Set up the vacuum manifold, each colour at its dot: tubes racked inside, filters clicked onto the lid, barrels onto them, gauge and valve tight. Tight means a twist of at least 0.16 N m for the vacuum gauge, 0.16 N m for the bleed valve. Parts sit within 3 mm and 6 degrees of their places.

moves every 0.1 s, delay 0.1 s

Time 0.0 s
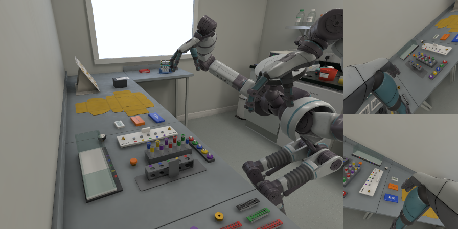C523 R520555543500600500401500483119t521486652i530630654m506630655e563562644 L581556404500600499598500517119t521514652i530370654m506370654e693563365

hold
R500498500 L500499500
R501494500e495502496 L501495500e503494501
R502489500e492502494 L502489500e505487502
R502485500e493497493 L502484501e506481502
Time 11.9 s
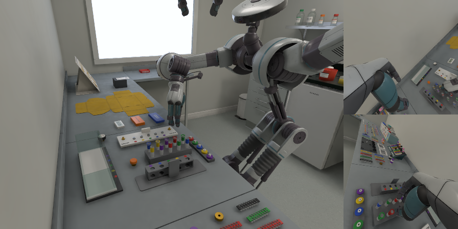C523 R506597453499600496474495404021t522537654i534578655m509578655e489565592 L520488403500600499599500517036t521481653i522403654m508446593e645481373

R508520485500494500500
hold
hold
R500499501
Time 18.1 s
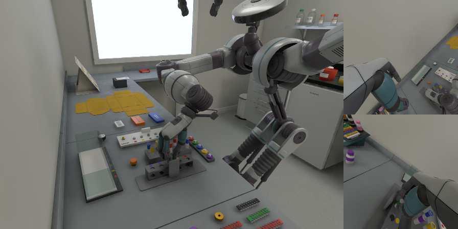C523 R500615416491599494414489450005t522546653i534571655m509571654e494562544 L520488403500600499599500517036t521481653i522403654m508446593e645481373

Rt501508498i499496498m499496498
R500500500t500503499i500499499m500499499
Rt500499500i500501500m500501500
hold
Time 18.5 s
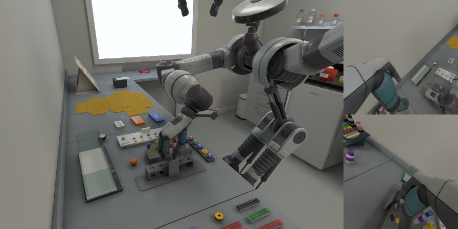C523 R500615416491599494414489450006t522545653i534572654m509571654e494562544 L520488403500600499599500517036t521481653i522403654m508446593e645481373

Rt500499500i500501500m500501500
Ri500501500m500501500
Rt500497500i500503500m500503500
Rt500494500i499507500m500507500
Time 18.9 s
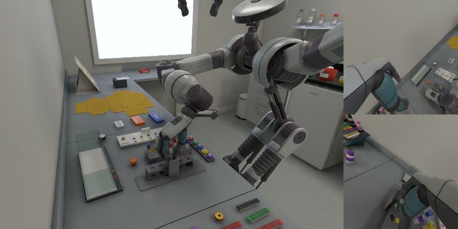C523 R500615416491599494414489450009t522544653i534573655m509573654e494562544 L520488403500600499599500517036t521481653i522403654m508446593e645481373

Rt500494500m500507500
Ri500503500m500504500
R500498500t500499500m500501500
R500487500m500499500
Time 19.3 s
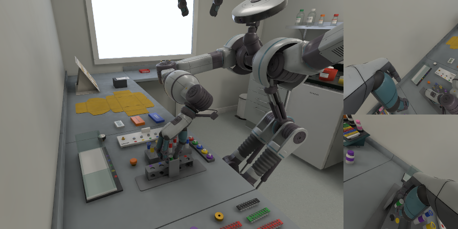C523 R500615416491599494414489450021t521538653i533579655m509579654e494562544 L520488403500600499599500517036t521481653i522403654m508446593e645481373

R499476501i500499500
R496475503500497500500e496485507
R492483507500493500500e494487514
R488491509501489500500e493492521
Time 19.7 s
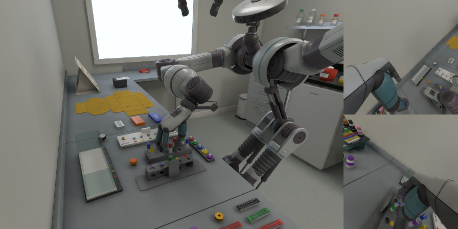C523 R499607417491599493416489447020t522538653i534578655m509579654e493558545 L520488403500600499599500517036t521481653i522403654m508446593e645481373

R488498511501485499500e493497526
R486499512500483499500e493496530
R485500513500482499500
R484500513501482499500
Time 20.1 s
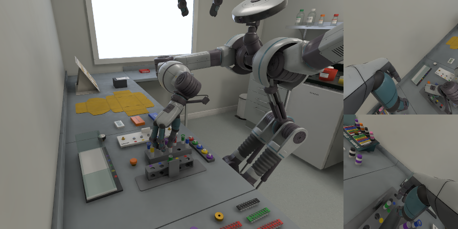C523 R494605422493600493429490430020t522538653i534578655m509579654e490555555 L520488403500600499599500517036t521481653i522403654m508446593e645481373

R484500513501482499500
R484500513501482498500
R484501513501483498500
R483500512501483499500e498495521
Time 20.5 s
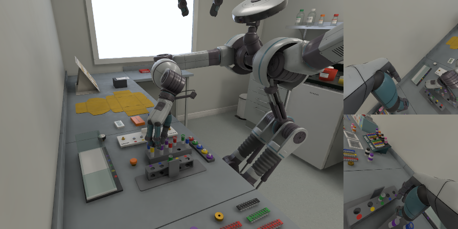C523 R488605427496600494450493414020t522538653i534578655m509579654e488554567 L520488403500600499599500517036t521481653i522403654m508446593e645481372

R484501512500483499500e498494518
R487501511500485499500
R490504509500489499500
R494502504500494499500
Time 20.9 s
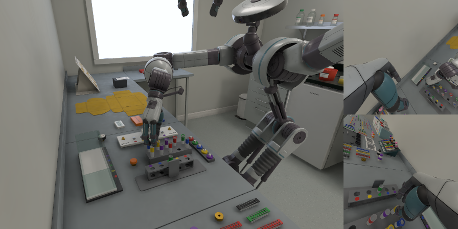C523 R482606432498600494471494405020t522538653i534578655m509579654e487552574 L520488403500600499599500517036t521481653i522403654m508446593e645481373

hold
hold
hold
R500509500501500501500
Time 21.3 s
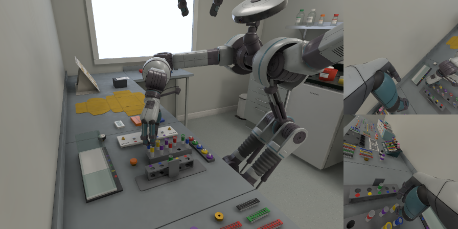C523 R480606433499600494474494404020t522538653i534578655m509579654e487553576 L520488403500600499599500517036t521481653i522403654m508446593e645481373

R499517500
R500521500
R500518500
R500512500
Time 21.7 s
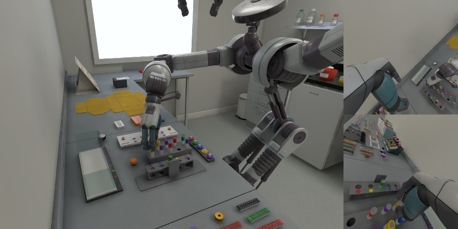C523 R480613433498600495474495404020t522538653i534578655m509579654e487556575 L520488403500600499599500517036t521481653i522403654m508446593e645481373

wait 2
R500500500
Ri500498500m500498500
Rt500504500i500495500m500495500
Ri500495500m500495500
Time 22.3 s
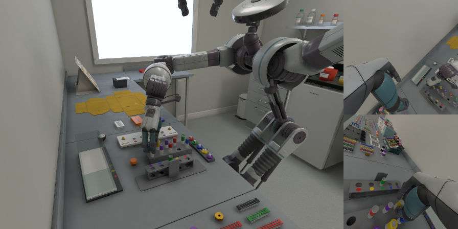C523 R480615433498600495474494404020t522538653i534578655m509578654e488558575 L520488403500600499599500517036t521481653i522403654m508446593e645481373

Ri500495500m500495500
Rt500503500i500495500m500495500
Rt500503500i500495500m500495500
Rt500501500i500494500m500495500
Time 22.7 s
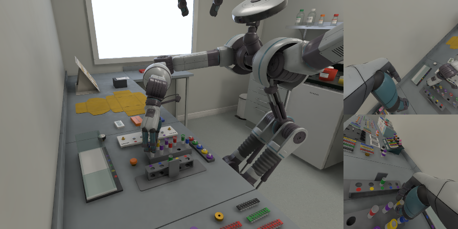C523 R480615433498600495474495404010t522542653i534572655m509572655e488558575 L520488403500600499599500517036t521481653i522403654m508446593e645481373

Ri500499500m500499500
Rt500505499i499498499m500498499
Rt501510497i499497498m500497497
R500498500t501513496i499495498m499495497
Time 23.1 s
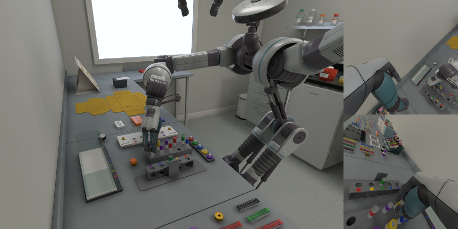C523 R480615433498600495474494404008t522542653i534569655m509570655e488558575 L520488403500600499599500517036t521481653i522403654m508446593e645481373

R500485500e498487500
R500471500i499494498m499494498
R502460499
R506459497500499500500
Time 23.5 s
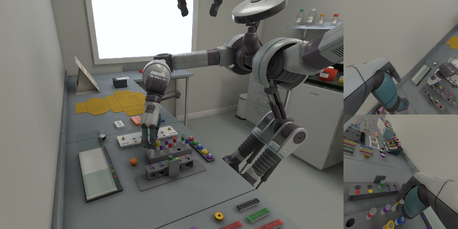C523 R480609433498600495474494404004t522544653i534569655m508570654e487554575 L520488403500600499599500517036t521481653i522403654m508446593e645481373

R509468496500494500500
R511482495500489500500e500491495
R510491495500485500500e500496494
R511493494500482499500e500500493
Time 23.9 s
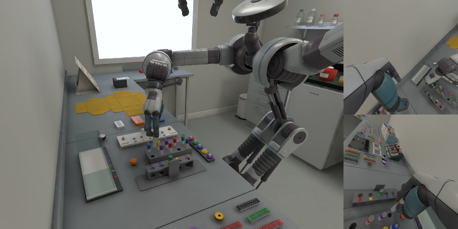C523 R484596431498600495482494402004t522544652i534569655m508569654e487548574 L520488403500600499599500517036t521481653i522403654m508446593e645481373

R513495494500481499500
R515493493500481500500
R517493492500482500500
R517494492500482499500
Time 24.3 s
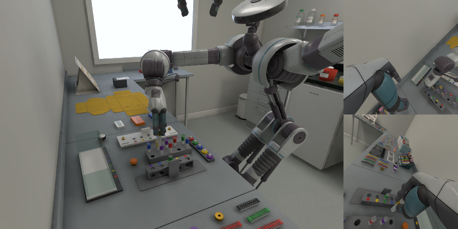C523 R489593429499600494509494401004t522544652i534569655m508569654e487549570 L520488403500600499599500517036t521481653i522403654m508446593e644481373

R517494492500482499500
R515494492500482499500e503504482
R516493492500481500500
R516494493500481500500
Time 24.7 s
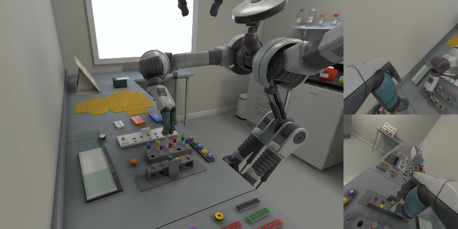C523 R496590425502600494535494406004t522544652i534569655m508569654e488551563 L520488403500600499599500517036t521481653i522403654m508446593e645481373

R515496493500482500500
R512496493500482499500
R511498494501482499500
R510503495501484500500e505501480
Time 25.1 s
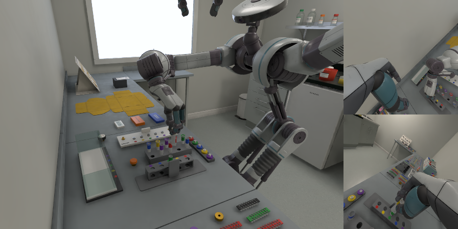C523 R503588422503600494559494419004t522544652i534569655m508569654e490554554 L520488403500600499599500517036t521481653i522403654m508446593e645481373

R510517495500490500500e504506488
R509530496
R505535498
R502530500
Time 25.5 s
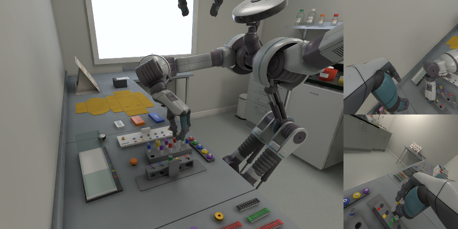C523 R507595420504600495571494430004t522544652i534569655m508569654e492557548 L520488403500600499599500517036t521481653i522403654m508446593e645481373

R500518500
R500506500
hold
hold
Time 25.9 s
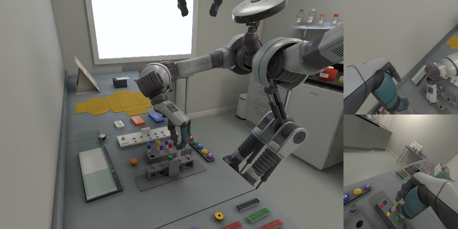C523 R507603420505600495570493429004t522544652i534569655m508569654e493563548 L520488403500600499599500517036t521481653i522403654m508446593e645481373

R501506500
R501512500499500499500
R501517500
R500519500e501508503
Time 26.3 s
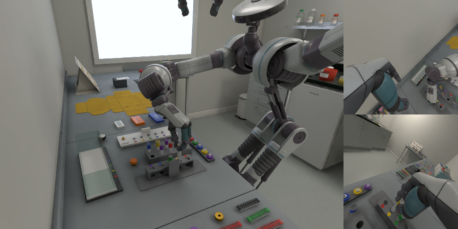C523 R508605420505600495570493429004t522544652i534569655m508569654e493565549 L520488403500600499599500517036t521481653i522403654m508446593e645481373

R500522500
R500522500
R500515500i498493498m500495498
hold
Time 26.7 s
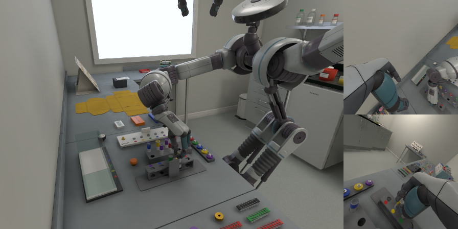C523 R508614420505600495570492429004t522544652i534569655m508569654e494569549 L520488403500600499599500517036t521481653i522403654m508446593e645481373

hold
hold
Rt500505499i499497499m500498499
Rt500501500i501500500m500499500
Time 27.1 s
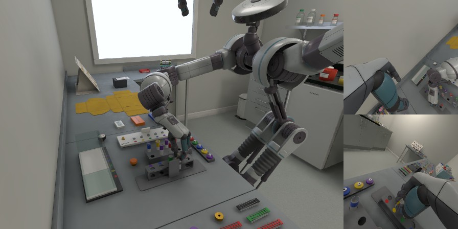C523 R508615420505600494570492429004t522544653i534568655m508569654e494570549 L520488403500600499599500517036t521481653i522403654m508446593e645481373

Rt500499500i500501500m500501500
Ri500501500
Rt500499500i499501500m500501500
Ri500501500m500502500
Rt500495500i500506500m500506500
Rt500493500i500510499m500509500
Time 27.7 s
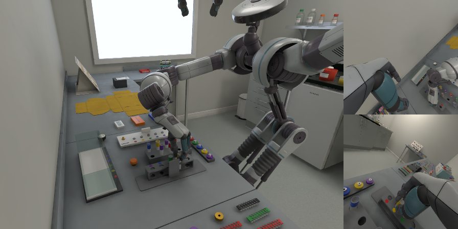C523 R508615420505600494570492429008t521542653i534571655m508571655e494570549 L520488403500600499599500517036t521481653i522403654m508446593e645481373

Rt500494500
Rt500498500i500504500m500503500
R500493500t500501500
R500480500i500499500
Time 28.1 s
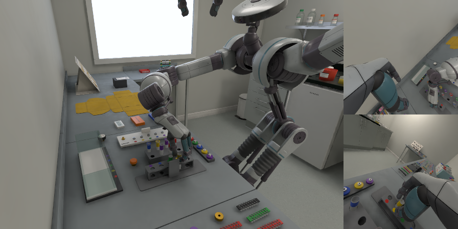C523 R508616420505600494570492429023t521536653i534580654m508579655e494570549 L520488403500600499599500517036t521481653i522403654m508446593e645481373

R501473503500502500500i500499500
R503477508500505500500i500499500e494486513
R504487512500509500500e493489521
R504495514500514500500e493492526
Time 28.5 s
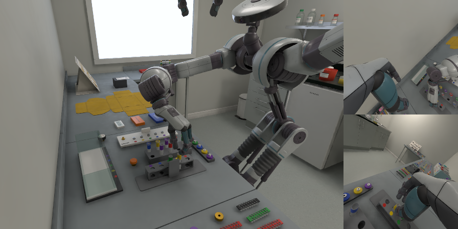C523 R508607422505600494568492427021t521537653i534579655m508579655e492565551 L520488403500600499599500517036t521481653i522403654m508446593e645481373

R505500515501517500500
R505500517500518500500m501500500
R507500518500518500500
R507500519500518500500
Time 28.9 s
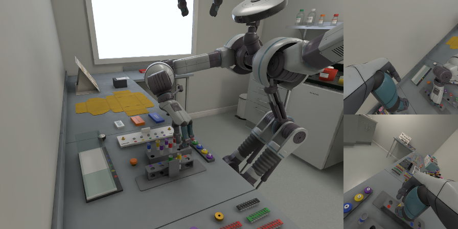C523 R510605428503600494550493413021t521537653i534578655m509579655e489562563 L520488403500600499599500517036t521481653i522403654m508446593e645481372

R507499518501517500500e495485527
R506500519501517500500e496486525
R506500518500518500500e498490523
R506500518500518500500
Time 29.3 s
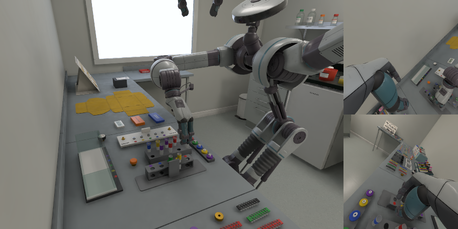C523 R513605436501600494526494404021t521537653i534578655m509579655e487557575 L520488403500600499599500517036t521481653i522403654m508446593e645481373

R506500518501518500500
R506501519501518500500
R507500518501518500500
R506500518501518500500
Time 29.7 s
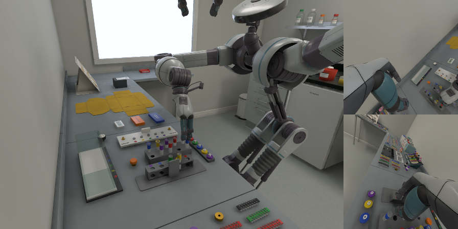C523 R515605444500600495499495400021t521537653i534578655m509579655e487555583 L520488403500600499599500517036t521481653i522403654m508446593e645481373

R506501516501516500500e501502508
R504504512500512501500e501502506
R503505507500507501500e500502503
hold
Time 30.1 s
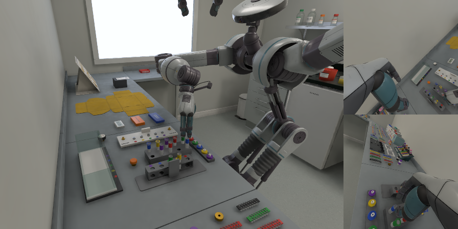C523 R518606450498600495476495403021t521537653i534578655m509579655e488556588 L520488403500600499599500517036t521481653i522403654m508446593e645481373

hold
hold
R500500500
R500504500
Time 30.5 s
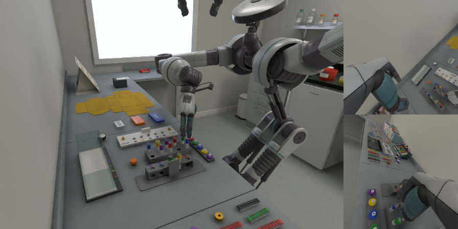C523 R518607451498600495474495404021t521537653i534578655m509579655e488556588 L520488403500600499599500517036t521481653i522403654m508446593e645481373

R500512499500500499500
R501518499
R500519500
R500514500
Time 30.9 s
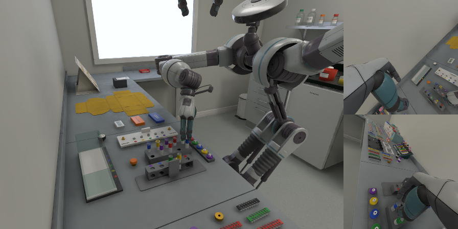C523 R518611451499600495474495404021t521537653i534578655m509579655e488560588 L520488403500600499599500517036t521481653i522403654m508446593e645481373

R500507500
hold
R500500500
hold
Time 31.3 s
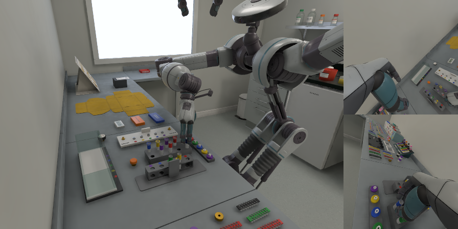C523 R518615451499600495474495404021t521537653i534578655m509579655e489562588 L520488403500600499599500517036t521481653i522403654m508446593e645481373

Rt500503500i500496500m500496500
Rt500504500i500495500m500495500
Ri500494500m500495500
Rt500504500i500494500m500495500
Rt500503500i500494500m500495500
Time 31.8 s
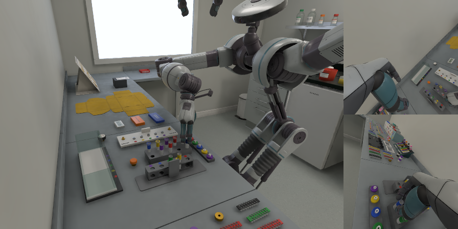C523 R518615451499600495474495404013t521541653i534574655m509574655e489562588 L520488403500600499599500517036t521481653i522403654m508446593e645481373

Rt500504500i500494500m500494500
Rt500499500m500499500
Rt500504499i499498499m499498499
Rt501509497i499497498m499497497
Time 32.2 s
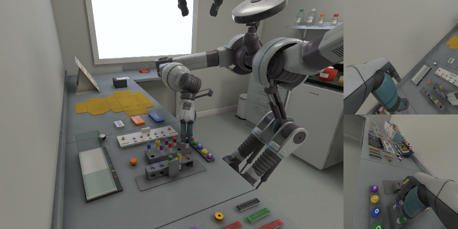C523 R518615451498600495474495404007t521542654i534568655m510570655e489562588 L520488403500600499599500517036t521481653i522403654m508446593e645481373

Rt501511497i499497498m499496498
R500491500t501508498i499497499m500497499
R500476500t501508498i499496499m500496499e497483500
R499460498e496473497
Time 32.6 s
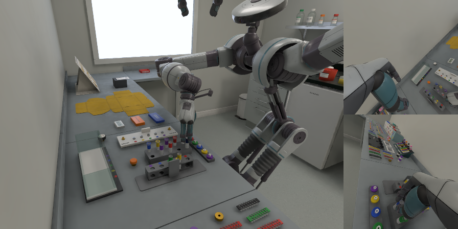C523 R518614451499600495474495404005t522544653i534568655m509570654e488562588 L520488403500600499599500517036t521481653i522403654m508446593e645481373

R497451495e496468493
R490452486e496468487
R481461474i499495498e497473478
R474471463500501500500t500508498e498481470
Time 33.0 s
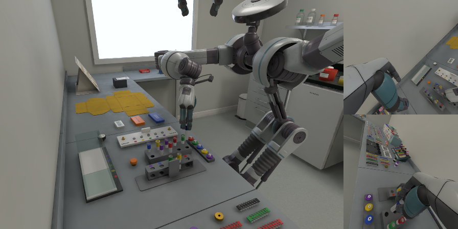C523 R516595448498600495474495404005t522544653i534568655m509570655e487549585 L520488403500600499599500517036t521481653i522403654m508446593e645481373

R471479457499501500500t500509498m500495498e500487464
R470484456t501511497e501491464
R469484456e502492464
R469489457i498495498m499494497e504495462
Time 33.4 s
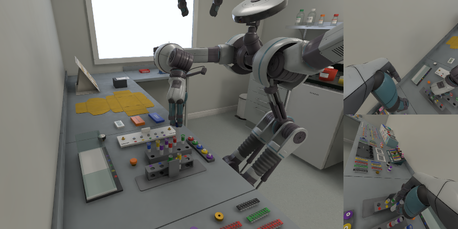C523 R505585431499600495474495404005t521544653i534568655m509570655e487543571 L520488403501600499599500517036t521481653i522403654m508446593e645481373

R470499457e505500464
R476518466e505510472
R486540481499500501500e503522487
R494548493
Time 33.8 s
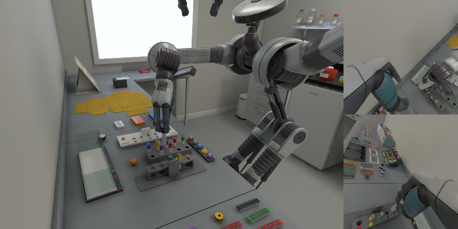C523 R493585414499600495474495404005t521544653i533568655m509569654e489542556 L520488403501600499599500517036t521481653i522403654m508446593e645481373

R499545500
R501530501
R501515501
hold
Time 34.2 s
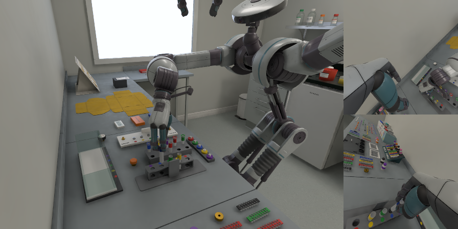C523 R491602413498600495474494404005t521544653i533568655m509569654e489553555 L520488403500600499599500517036t521481653i522403654m508446593e645481373

hold
hold
R499506498501500501500
R499512497502500501500
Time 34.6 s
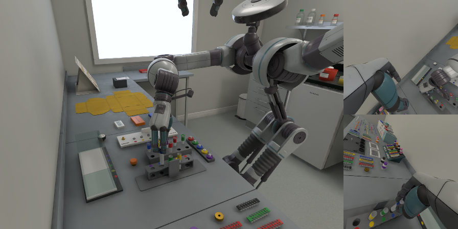C523 R492603412498600494474494404005t521544653i533568655m509569654e489553555 L520488403500600499599500517036t521481653i522403654m508446593e645481373

R500517497502500501500
R500519499e501504497
R500522500e501507500
R500521501
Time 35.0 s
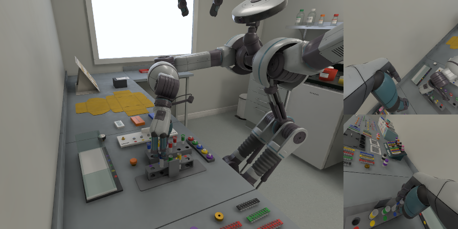C523 R491609412497600497474496404005t521544653i533568655m509569654e490555553 L520488403500600499599500517036t521481653i522403654m508446593e645481373

R500515500
hold
hold
hold
